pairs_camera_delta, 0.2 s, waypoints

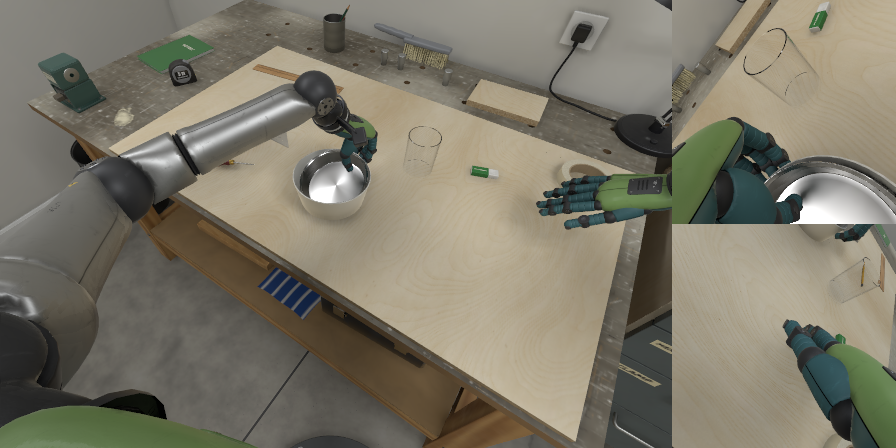R 484 10 637, 19 53 83, -87 -30 39, 28, tips 55 104 74, 27 143 97, 5 151 105, -17 145 98, -40 122 85. L 42 -132 761, -8 60 79, -80 44 -41, 19, tips 16 -33 123, 21 -67 125, 4 -67 125, -13 -67 121, -28 -70 110. Camera 1444, 0 -61 -79

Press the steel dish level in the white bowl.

R: position x=+0 y=+0 z=+0 grip=+1 thumb thumb_x=+0 thumb_y=+0 thumb_z=+0 index index_x=+0 index_y=+0 index_z=+0 middle middle_x=+0 middle_y=+3 middle_z=-5 ring ring_x=+0 ring_y=+0 ring_z=+0 little little_x=+0 little_y=+0 little_z=+0 | L: position x=+3 y=-10 z=-12 rotation rx=+0.2 ry=+0.2 rz=-0.2 grip=+2 thumb thumb_x=+0 thumb_y=+4 thumb_z=+1 index index_x=+0 index_y=+0 index_z=-1 middle middle_x=+0 middle_y=+0 middle_z=+0 ring ring_x=+0 ring_y=+0 ring_z=+0 little little_x=+0 little_y=+0 little_z=+0
